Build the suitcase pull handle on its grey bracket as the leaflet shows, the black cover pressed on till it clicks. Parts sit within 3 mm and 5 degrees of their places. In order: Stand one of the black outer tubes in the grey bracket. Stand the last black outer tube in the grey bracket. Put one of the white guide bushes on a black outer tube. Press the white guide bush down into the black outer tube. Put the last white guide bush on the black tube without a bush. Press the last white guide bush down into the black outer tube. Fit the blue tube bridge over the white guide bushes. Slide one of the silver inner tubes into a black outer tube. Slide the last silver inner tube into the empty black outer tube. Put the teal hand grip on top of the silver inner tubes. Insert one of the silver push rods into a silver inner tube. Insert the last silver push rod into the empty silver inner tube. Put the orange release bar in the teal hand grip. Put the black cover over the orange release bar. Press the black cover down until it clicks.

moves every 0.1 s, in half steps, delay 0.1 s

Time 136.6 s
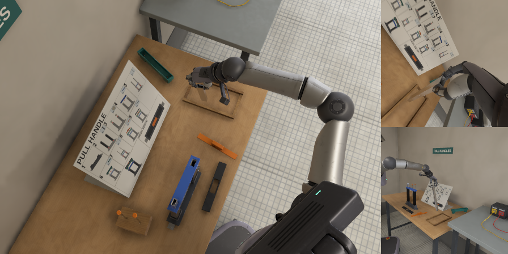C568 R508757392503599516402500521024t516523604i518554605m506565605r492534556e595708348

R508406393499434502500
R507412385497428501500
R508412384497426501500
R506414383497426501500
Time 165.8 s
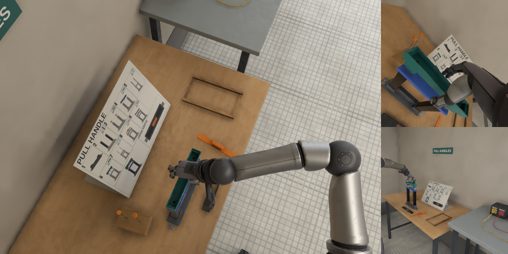C568 R494765316495600498407496537055t509505604i517572606m504573605r492534556e591709315

hold
R501500498t500503500
hold
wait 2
R499478497t503501500i502499499m502499500e502502501
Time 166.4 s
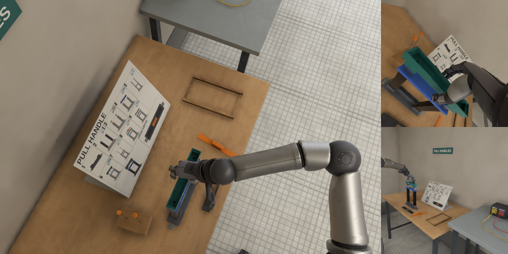C568 R494765316495600498407496537048t509509604i517570606m504570605r492534556e592709315

R494458495t503508500i502498500m502497500r500500499
R474446481501500498500t503500500i502499500m501499500r500499500
R449450464i501500500
R422464446502502496500
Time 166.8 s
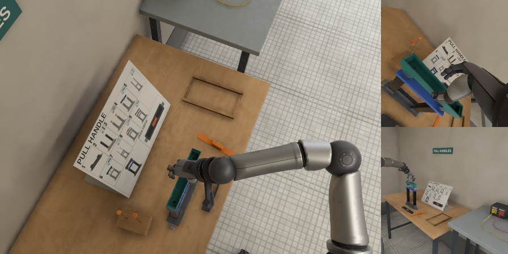C568 R491758314496600498407497537045t513511604i520568605m505568605r492533556e588706314

R405478438
R397492432502502496500r500501500e390482460
R398504431502502496500e388494457
R402524432e391506454
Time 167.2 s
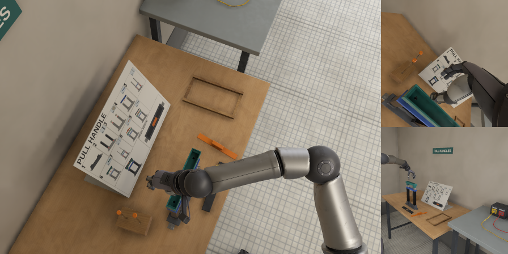C568 R474755303498600499408499538046t513510604i520569605m505569605r492534556e570702308

R409544436501502498500e398518453
R422564446503502499500e412528457
R437572456e424534463
R453564468e445530471
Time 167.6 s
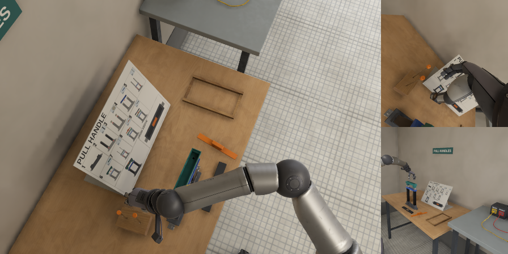C568 R460764294500600500408500539046t513510604i520569605m505569605r492534556e554706300

R468550478500502500500e461526479
R482530487
R493516492
R497506496
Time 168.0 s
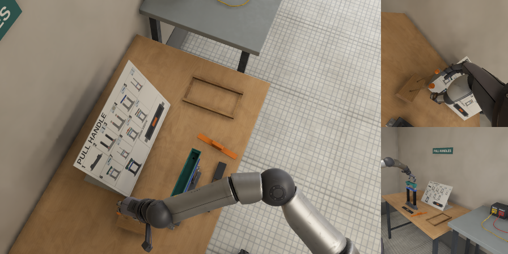C568 R456771291500600500408500540046t513510604i520569605m505569605r492534556e549710297

hold
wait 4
R502500501
hold
hold
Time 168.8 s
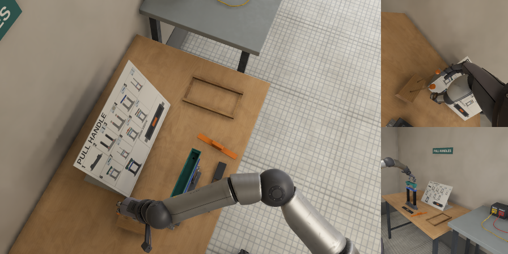C568 R455771291500600500408500540046t513510604i520569605m505569605r492534556e549710297

hold
hold
R500518500t500505500i500495500m500495500
R498534499
R498546499t500505500i500495500m500495500
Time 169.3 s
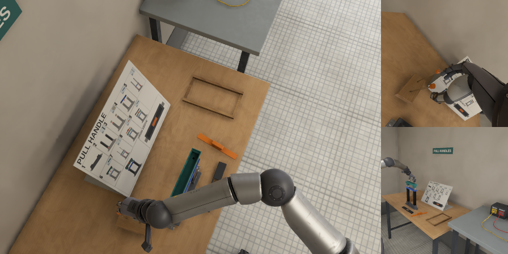C568 R456773291500600500408500540040t513513604i520565605m505565605r492534556e549710297

R498542499t500501500i500499500m500499500
R500528500t500513498i499494499m500494499r500500499
R503516499t500502500i500498500m500498500r500499500
R501506498t501513498i499492499m500493499r500500499
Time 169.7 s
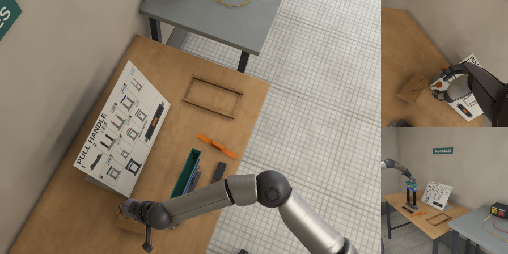C568 R455779291500600500408500540027t513521604i519560605m505560605r492534555e547713297

Rt500496501i501501501m500501501r500500501
Rr500500501
Rr500500501
hold
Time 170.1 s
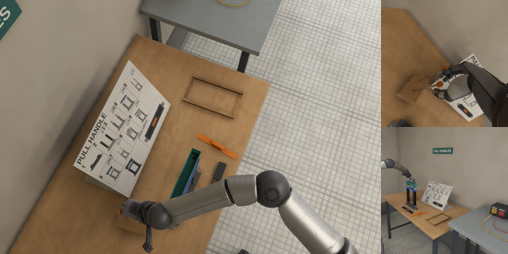C568 R455779291500600500408500540030t513518604i520561606m505561605r492534556e547713297

Rt500506500i497495500m498494500r500500499
Rt501513500i497489500m498488500
Ri498488500
hold
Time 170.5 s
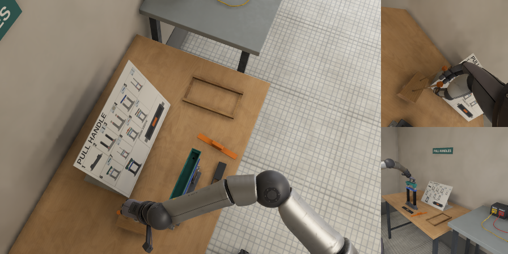C568 R455779291500600500408500540012t514527605i518552606m503551606r492534555e547713297

Ri500496499
Rt500504499i500495498
Rt500507499
Rt500508499
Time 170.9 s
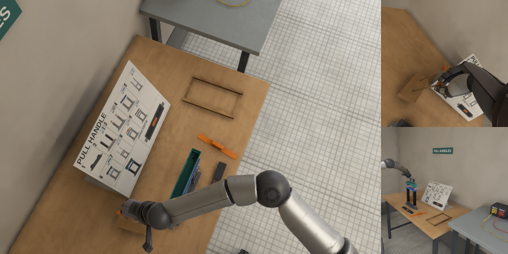C568 R455779291500600500408500540008t513529605i518549606m503550606r492534555e547713297

Rt500510498m501498499
Rt500510497
Rt500510496m501496498
hold
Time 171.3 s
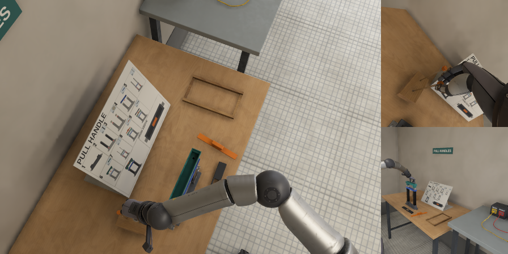C568 R455779291500600500408500540007t513531604i518550606m504550606r492534555e547713297

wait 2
R501494498
R501486498
R501470498
R500454500e510486503
R502434501e513476502
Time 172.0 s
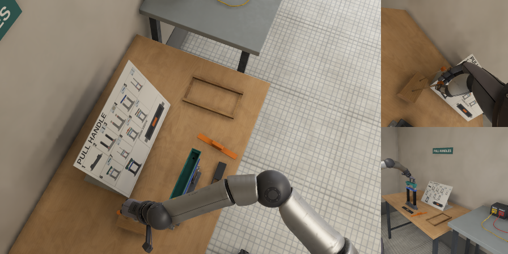C568 R455776291500600500408500540007t513531604i518550606m504550606r492534555e548711297

R504418502e517472502
R507404503e520464501
R512392508e522460500
R515378514e527458500
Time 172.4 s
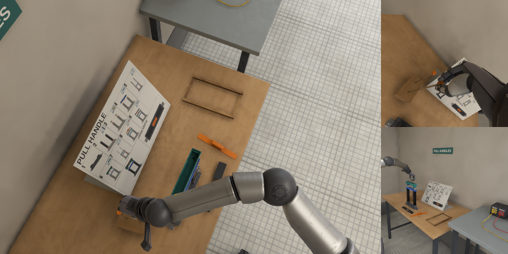C568 R456762291500600500408500540007t513531604i518550606m504550606r492534555e551705297

R520368519e530456497
R525360521e529456494
R529354523e529456492
R531352524503498499500e524458487
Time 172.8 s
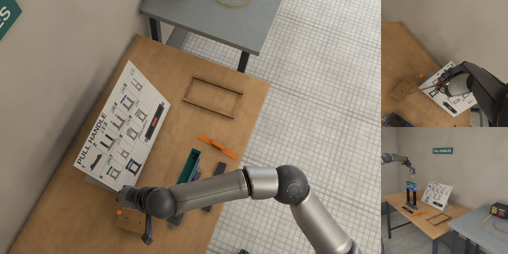C568 R459740295500600500408500540007t513531604i518550606m504550606r492534555e556698297

R533352527e519460483
R540358533e518462482
R547366541e519466483
R560384551e528472493
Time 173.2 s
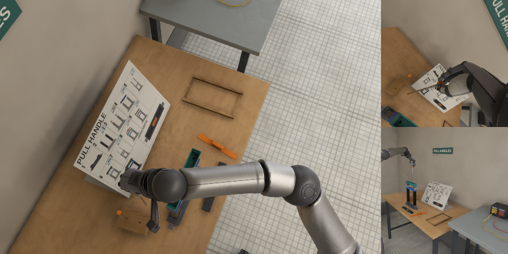C568 R466715300500600501408500539007t513531604i518550606m504550606r492534555e560691294

R571402564
R589430579502502501500
R599454588
R606482594
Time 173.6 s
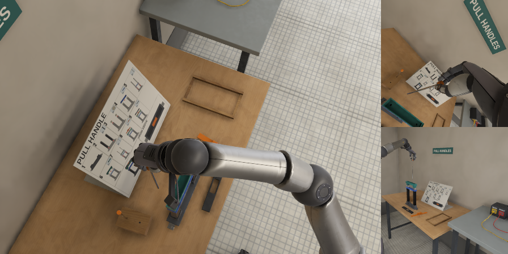C568 R478698311500600501408499540007t513531604i518550606m504550606r492534555e569688297

R607502592502500501500e590520553
R595520584e585528550
R581530571e575532543
R559536553e558528532
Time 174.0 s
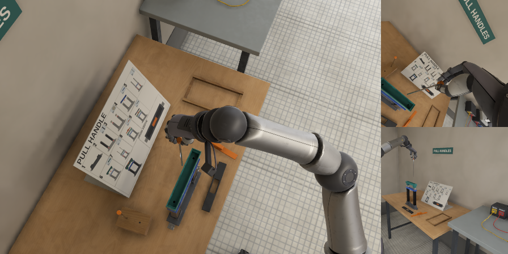C568 R496699327499600502408498540007t513531604i518550606m504550606r492534555e583692305

R540538533
R521532517
R508526506
hold
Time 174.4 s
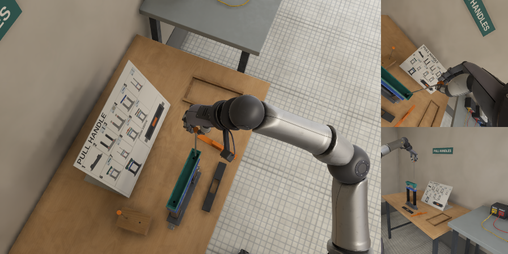C568 R503705333499600502408498540007t513531604i518550606m504550606r492534555e590695308

R499508497
hold
hold
hold
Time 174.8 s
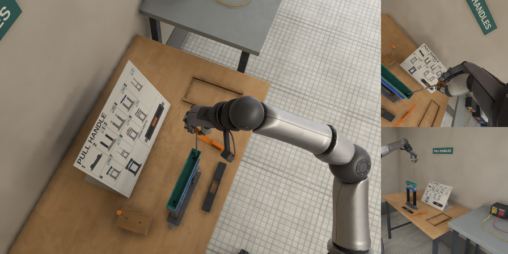C568 R503706333499600502408498540007t513531604i518550606m504550606r492534555e590695309

R498510499501502503500
R496520498502502505500
R499530497
R499530497
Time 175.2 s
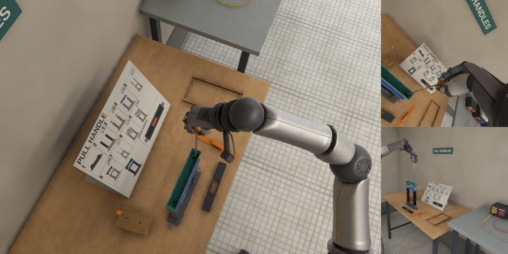C568 R502708333497600503409497540007t513531604i518550606m504550606r492534555e592697309

R499522497
R499514497
hold
hold
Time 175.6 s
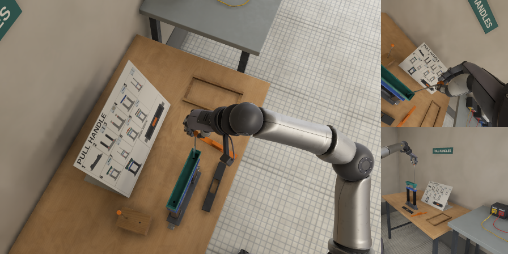C568 R502712333497600503409496540007t513531604i518550606m504550606r492534555e593698310

hold
hold
R498502499
R496504498
R496506498
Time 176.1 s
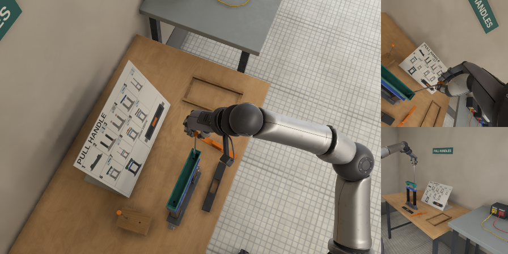C568 R502712333497600503409496540007t513531604i518550606m504550606r492534555e593698310

R496508498
R499508497
R499508497
R501506498
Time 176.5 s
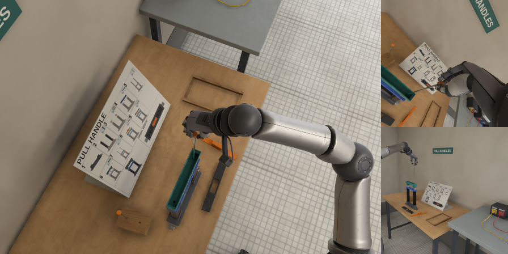C568 R502713333497600503409496540007t513531604i518550606m504550606r492534555e593698310

R500506500
R500506500
R498508499
R499508497
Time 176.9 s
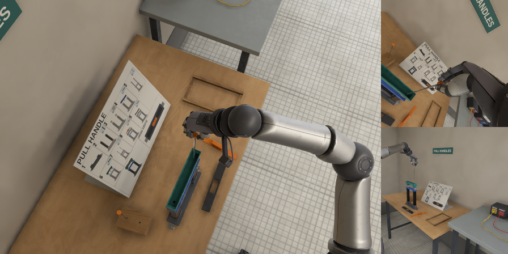C568 R502714333497600503409496540007t513531604i518550606m504550606r492534555e593699311

R499508497
R501506498
hold
hold
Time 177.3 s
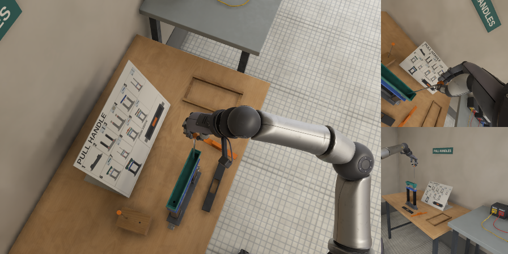C568 R502715333497600503409496541007t513531604i518550606m504550606r492534555e594699311

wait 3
R499500497
hold
hold
R499526497
R499554497e514526513
R499584497
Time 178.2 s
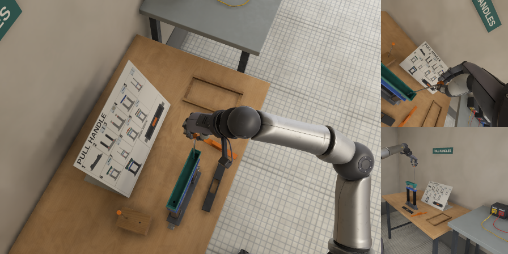C568 R502717333497600503409496541007t513531604i518550606m504550606r492534555e595700311

R500598500
R500606500
R501608498499500502500
R499606497
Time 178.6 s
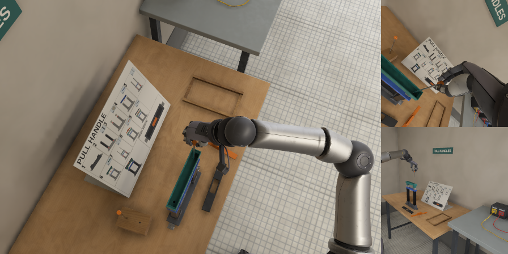C568 R502734333497600503409496540007t513531604i518550606m504550606r492534555e598706314

R499604497e512538512
R499586497
R499568497
R501548498
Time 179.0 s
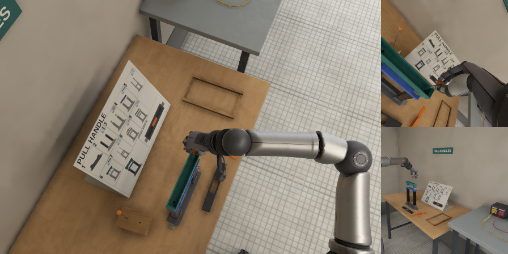C568 R502751333496600503409495540007t513531604i518550606m504550606r492534555e599712316

R501538498
R501534498
R499530497
R498524499
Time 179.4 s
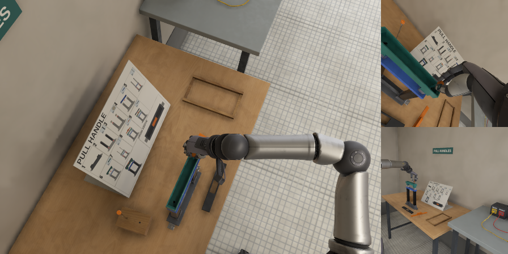C568 R502757333496600503409495540007t513531604i518550606m504550606r492534555e600714317

R500514500
R500508500
hold
hold
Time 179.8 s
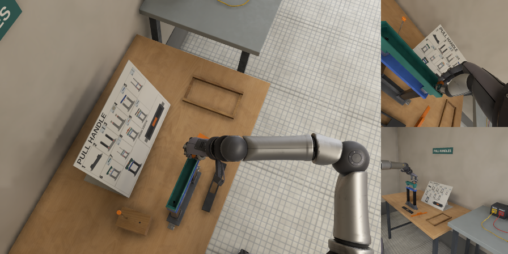C568 R502760333496600503409495540007t513531604i518550606m504550606r492534555e600714317

R499500497
hold
Rt498494500i500506500m500506500
Rt497485499i500511500m500511500
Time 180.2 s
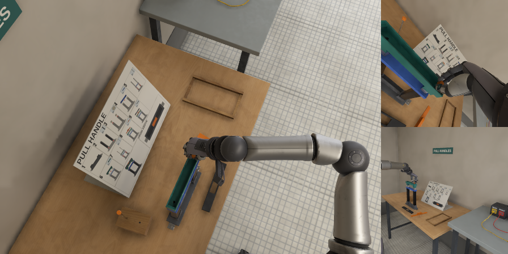C568 R502760333496600503409495541009t513530604i518551606m504552606r492534555e600714317

Rt498483497i500510499m501513499
Rt499490499i500505500m500505500
Rt500500501i500499500m500498500
Rt500505502i500497500m499495500
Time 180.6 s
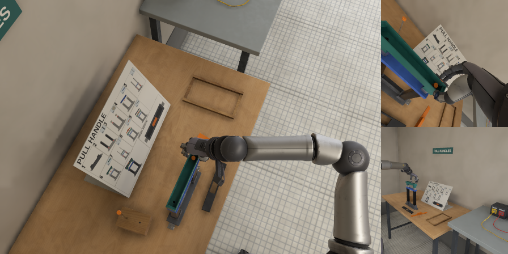C568 R502760333496600503409495540031t511517603i518560606m504561605r492534555e600714317

Ri500497500
Rt500504500
Rm500499500
hold
hold
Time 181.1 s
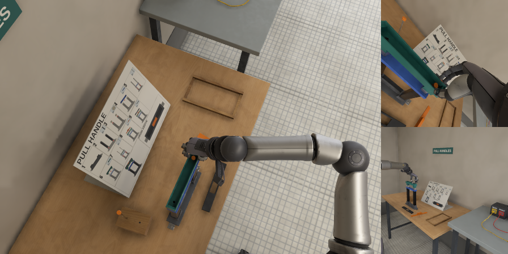C568 R502760333496600503409495540022t511522604i518557606m503557605r492534555e600714317

R497478496t502495500i502505500m502505500
R492456494
R467444477
R442452459t500498500e442472492
R415468441499500497500e417472488
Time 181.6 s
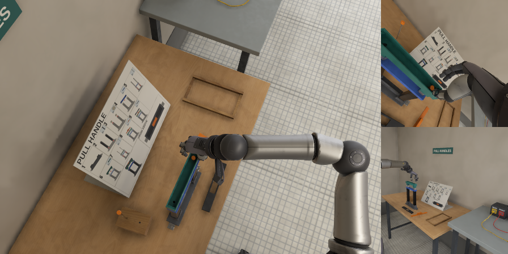C568 R499753331496600503409495540032t513518604i520562606m505562605r492534555e595710316

R402480432
R395490427499498497500
R394494426
R394500424498500499500
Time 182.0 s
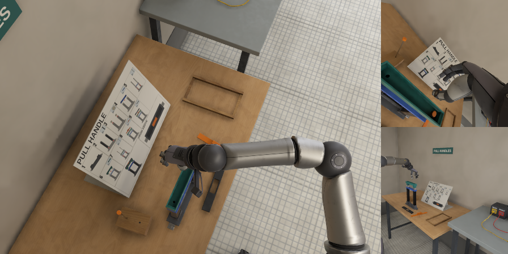C568 R483750320498600502408497540032t513517604i520562606m505562605r492534555e578706312

R394504426498500499500e390498456
R395516427e392510452
R397530428e394522448
R404550433500500500500
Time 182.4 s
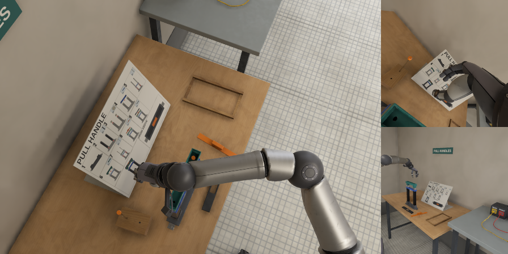C568 R464751308499600501408499540032t513517604i520562606m505562605r492534555e559706304

R411564437498500499500
R422576445
R432580452
R449570464
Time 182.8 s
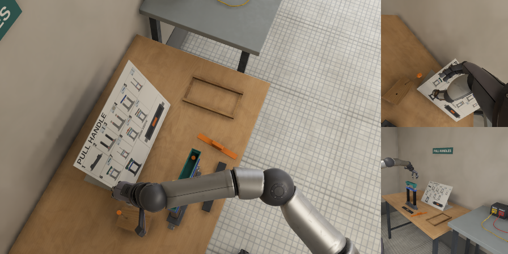C568 R449762297500600500408500540032t513517604i520562606m505562605r492534555e544713294

R462552473
R477532482
hold
R495506496
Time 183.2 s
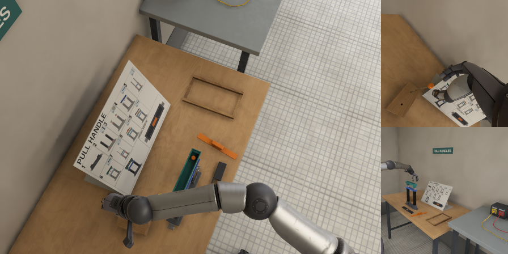C568 R443770293500600500408500540032t513517604i520562606m505562605r492534555e539718290

hold
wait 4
R502500501
hold
hold
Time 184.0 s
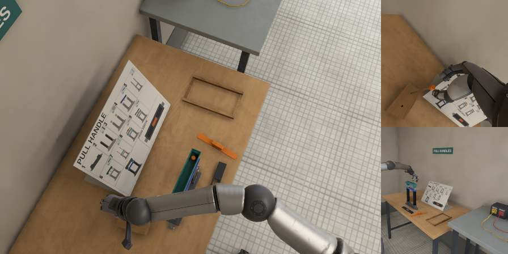C568 R443771293499600500408499540032t513517604i520562606m505562605r492534555e539718290

hold
R503518499
R502534501501500498500e498522504
R502546501
R500542500
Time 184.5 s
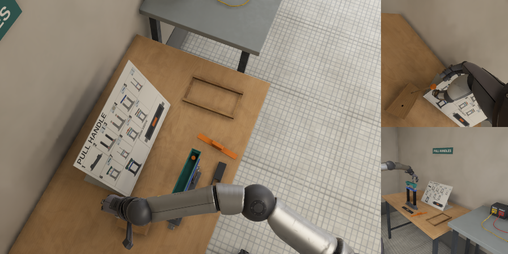C568 R443774293500600500408500540032t513517604i520562606m505562605r492534555e539721290

R501530498
R501516498
hold
hold
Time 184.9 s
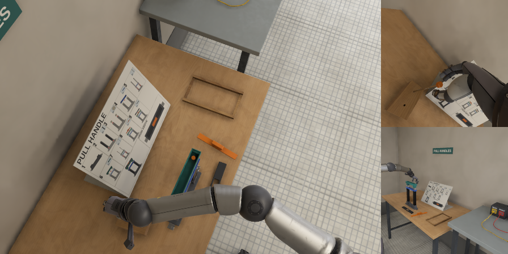C568 R443779293500600500408500540032t513517604i520562606m505562605r492534555e538722290

hold
Rt501506500i498495500m498494500
Rt501513500i498489500m498487500
Ri498489500
Ri499491500
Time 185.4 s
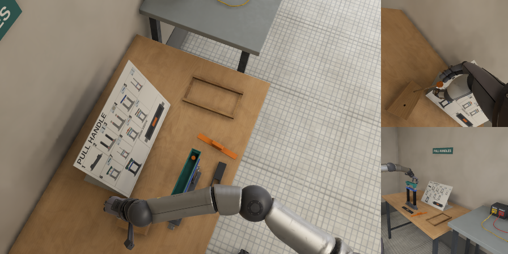C568 R443779293500600500408500540017t513525604i518555606m504553606r492534555e538722290

hold
Rt500504500i500495499
Rt500506500i500493498m500498500
Rt500508499
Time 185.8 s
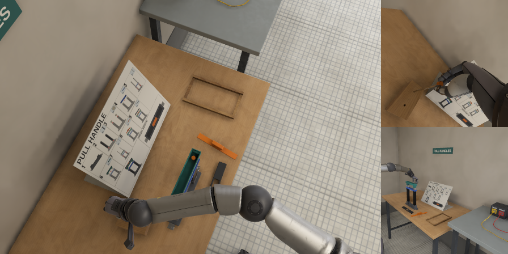C568 R443779293500600500408500540009t513528605i518550606m503550605r492534555e538722290

Rt500510497m500497499
Rt500511496
Rt500512495m500497498
hold
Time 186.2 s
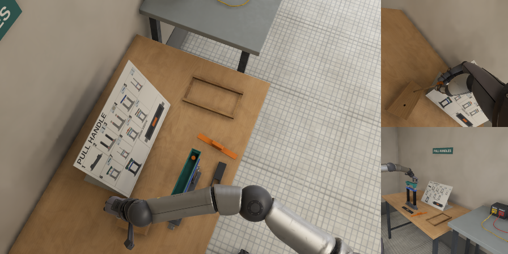C568 R443779293500600500408500540007t513530605i518549606m503549606r492534555e538722290

hold
R501494498
R501486498
R501470498
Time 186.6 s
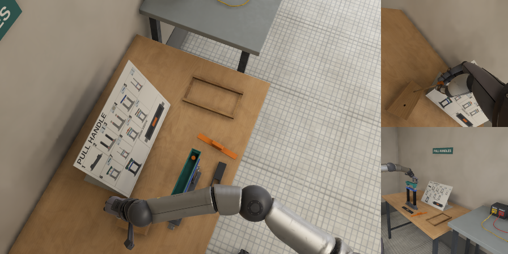C568 R443779293500600500408500540006t512531604i518549606m503550605r492534555e538722290

R501454498
R503434499
R507420499
R514406498
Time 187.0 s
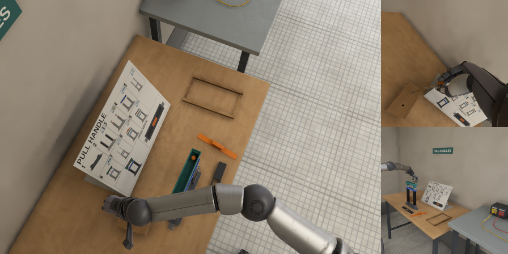C568 R443770293500600500408500540006t512531604i518549606m503550605r492534555e540717290

R522394495e527450509
R533382492e534444512
R545374491e541440516
R553368488
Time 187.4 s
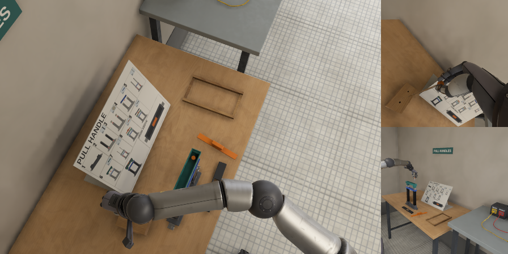C568 R447752292500600501408500540006t512531604i518549606m503550605r492534555e545708292

R559362489
R560360487
R562360488e548440497
R566362488e548448497
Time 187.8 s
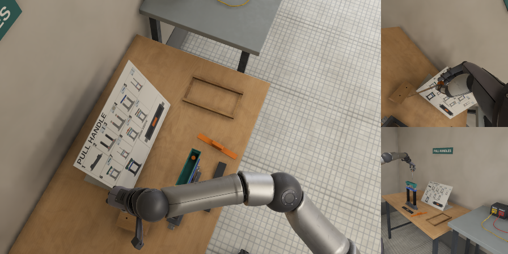C568 R457729291500600501408500540006t512531604i518549606m503550605r492534555e553696292

R571368490500500500500
R583380494
R593394501
R597422511499500502500
